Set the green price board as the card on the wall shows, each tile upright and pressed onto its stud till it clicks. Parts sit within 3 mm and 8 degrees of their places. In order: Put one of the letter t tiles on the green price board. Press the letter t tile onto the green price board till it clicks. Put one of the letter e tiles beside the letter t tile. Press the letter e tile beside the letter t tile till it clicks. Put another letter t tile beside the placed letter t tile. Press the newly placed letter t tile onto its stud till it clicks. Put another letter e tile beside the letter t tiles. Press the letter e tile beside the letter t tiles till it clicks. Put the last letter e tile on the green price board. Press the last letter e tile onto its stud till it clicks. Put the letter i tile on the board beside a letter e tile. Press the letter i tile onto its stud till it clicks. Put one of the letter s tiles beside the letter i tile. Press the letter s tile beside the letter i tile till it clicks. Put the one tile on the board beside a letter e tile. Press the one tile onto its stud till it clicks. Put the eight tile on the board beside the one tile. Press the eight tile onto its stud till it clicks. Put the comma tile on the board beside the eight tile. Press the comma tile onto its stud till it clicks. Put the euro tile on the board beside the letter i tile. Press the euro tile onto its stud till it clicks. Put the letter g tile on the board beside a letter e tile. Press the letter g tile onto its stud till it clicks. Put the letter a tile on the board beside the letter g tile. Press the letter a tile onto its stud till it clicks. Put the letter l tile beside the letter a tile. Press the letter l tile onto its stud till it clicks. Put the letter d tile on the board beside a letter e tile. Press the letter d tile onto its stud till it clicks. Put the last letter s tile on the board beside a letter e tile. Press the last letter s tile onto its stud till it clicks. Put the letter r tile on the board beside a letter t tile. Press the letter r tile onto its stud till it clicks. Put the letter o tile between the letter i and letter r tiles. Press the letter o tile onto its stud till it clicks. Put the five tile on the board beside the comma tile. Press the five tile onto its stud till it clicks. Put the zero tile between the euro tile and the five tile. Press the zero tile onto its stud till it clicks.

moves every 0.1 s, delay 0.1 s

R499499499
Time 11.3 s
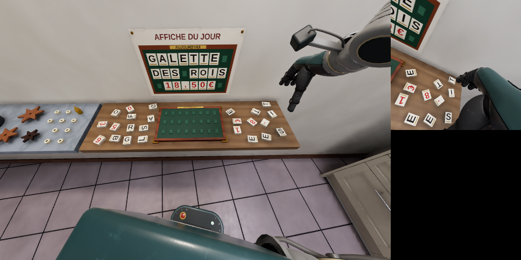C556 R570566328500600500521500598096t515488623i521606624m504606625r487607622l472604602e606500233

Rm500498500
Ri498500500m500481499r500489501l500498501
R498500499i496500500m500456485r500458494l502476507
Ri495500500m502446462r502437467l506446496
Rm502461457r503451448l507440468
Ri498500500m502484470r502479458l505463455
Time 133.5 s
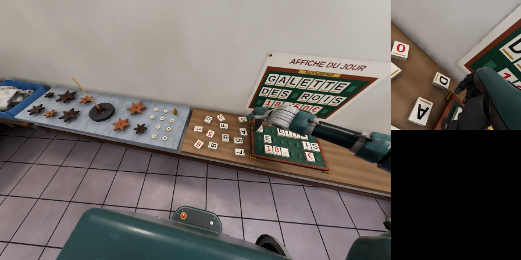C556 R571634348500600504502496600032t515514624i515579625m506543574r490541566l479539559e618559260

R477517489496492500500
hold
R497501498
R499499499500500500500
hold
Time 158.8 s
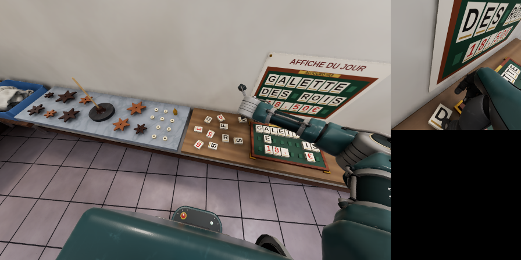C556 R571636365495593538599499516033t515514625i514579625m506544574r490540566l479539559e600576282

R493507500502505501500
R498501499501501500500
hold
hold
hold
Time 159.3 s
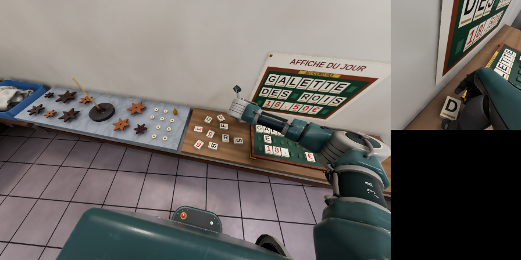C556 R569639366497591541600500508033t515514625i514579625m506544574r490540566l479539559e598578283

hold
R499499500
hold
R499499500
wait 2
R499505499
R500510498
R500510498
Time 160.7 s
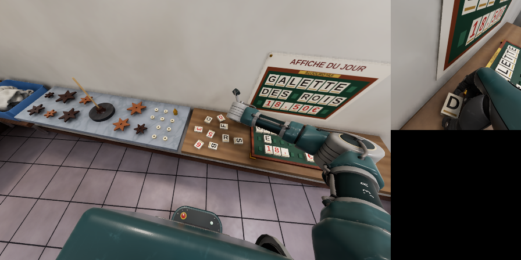C556 R569643366497591541600500508027t516517625i515574625m506544574r490540566l479539559e597580283

Rt500519496i502482496m500500497r500500498l500501499
R500499499t502530491i504472491r500500497l501500497
R500491499t502527492i504474492m500500497l501501497
R500483499500499500500t501522495i502478494m500500497r500500497e505489500
R502479494500493500500t500512498i500487497m500500497r500500497l501500498
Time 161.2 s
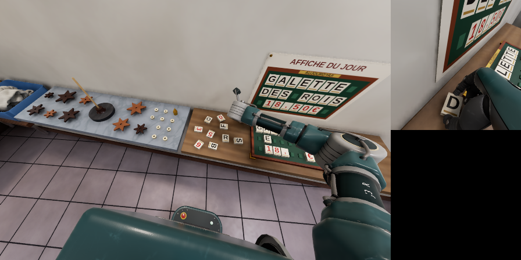C556 R569640366496591540600500508022t516521624i516572625m507544570r491540562l479540556e598578283

R505479488500486500500t500506499i500493499m500500497l500500498
R510483479500478500500t500504500i501495500m500500497r500500497l500500498
R512487473500470500500t500504500i500496500r499501498
R513492471500466500500i500496499l500501500e537481448
R513496471500466500500m500500501r499501500
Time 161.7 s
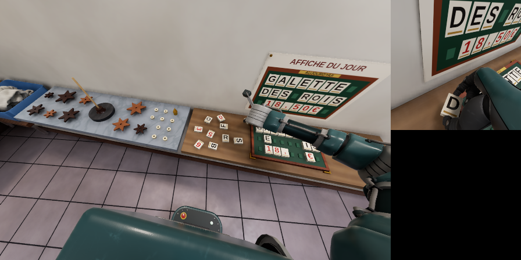C556 R574632355480591535586500551024t515519625i515572625m507544566r490541559l479540554e615569264

R513500471500466501500r500501501l500500501
R513502471500465501500t501504499i501497500m500500502
R513503471500465500500i501496500r500500501l500499501
R512505472500467500500t501505499i501495499e509481467
R510506479500474501500t500507499i501492499m500500499
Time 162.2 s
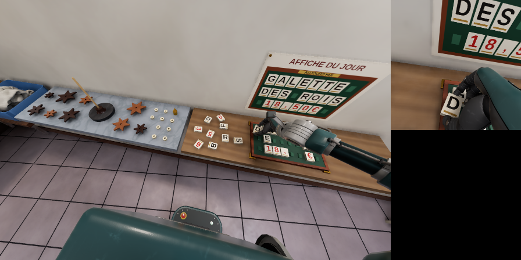C556 R581634339463592515539500592024t516519624i515573625m507544568r490541560l478540555e624561239

R507505486500482501500t500508499m500501498r500501498l501501498
R503503493500490500500t500509499i501491499m500500497
Rt500505499i500495499m500501498r500501498
Rt500504499i500496499
Rm500500501r500500501l500500501
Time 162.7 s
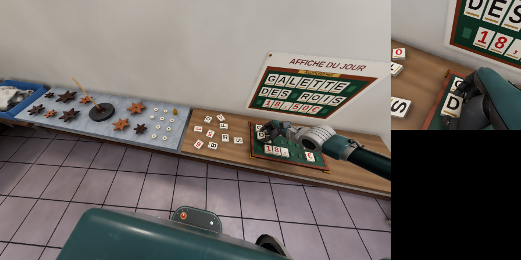C556 R583635335460591509522500597025t516519624i515572625m507545566r490542559l479541553e624558236

Rm500499502
hold
R498500498
Rt501506499i501494499
hold
Rm500500499
Rt500506500r500500499
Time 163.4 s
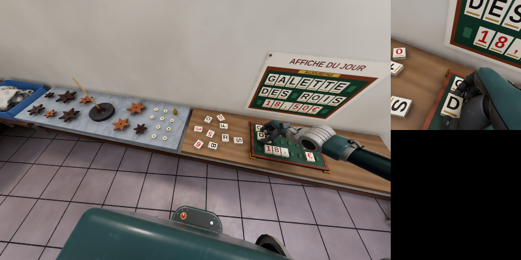C556 R583635335460591509522500597024t516519624i515572625m507544567r490542559l478541554e624558236

Rl500500499
R498502499
R499507500
R499510501t500505499i500495499
R499509500t500504499i500496499m500500501r500500501l501500501
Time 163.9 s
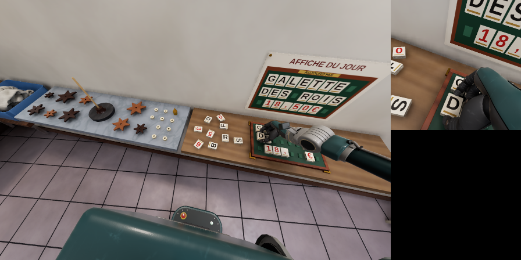C556 R583637335460591509522500597024t516519625i515572625m507544566r490542559l478541553e624559237

R499506499t500502500i500498500
Rt500501500i501500500m500500499r500500499l499500500
Rt500499500i500501500m500500499r500500499l499500499
Rt500499500i500502500
Rt500498500i500502500
Rt500498500i500502500
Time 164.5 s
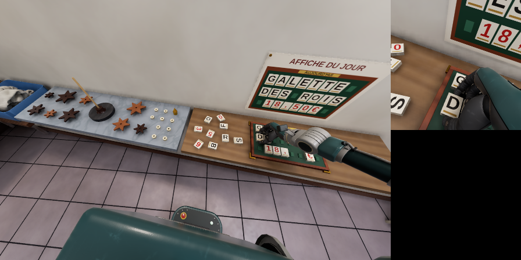C556 R583639335460591509522500597026t516518625i515574625m507544566r490542558l478541553e624560237

Ri500503500
hold
R498495500t500497500i500506500m500500502r500500502l501500501
R498488500t500498500i500507500m500500505r500499504l501498503
R498485501500500497500i500507501m500500506r500499505l501499503
R499489504501500491500i500503501m500500505r500499505
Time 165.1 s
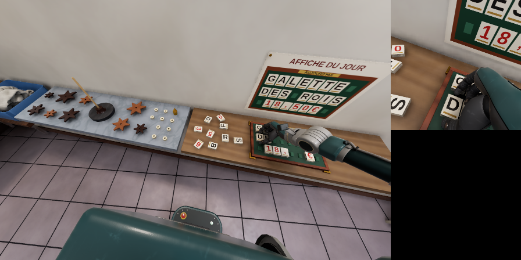C556 R583636335461592509522500597033t516514625i515580625m507543570r490541561l478539555e624559236

R498494509502501483500t499500500i500499500r500500502l500500502
R497497514503502476500m500500502r500500502
R497497515504502475500i500498500l500500502e495501525
R498497512503501480500e495502521
R499501507502500487500l501500502e496504514
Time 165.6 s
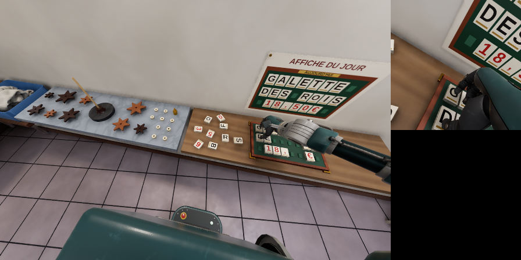C556 R584634341495599514523488597033t515514625i515580626m507543574r490540566l478539558e622560246

R499509501501500494500e498504507
R499514498
R499518497
R500521497
R501520498
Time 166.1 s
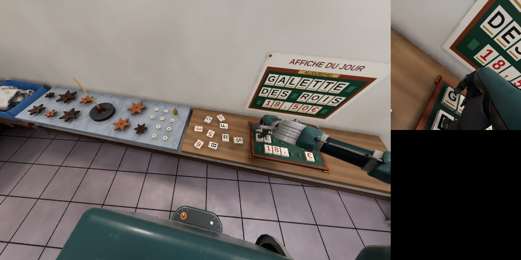C555 R584636344503599515521485596031t514516624i515579626m507543574r490540566l479539560e622561250

Rt502497501
hold
Rt503496502
R501510499t503495502
R501495500
